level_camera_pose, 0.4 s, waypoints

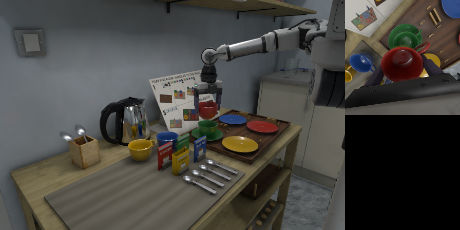R 148 301 918, 0 100 -1, 94 0 34, 91. Base. Camera 461, 0 34 94, 100 1 0
R537575479500600499594500534091 B500500500

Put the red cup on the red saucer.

R573575494500600499594500533081
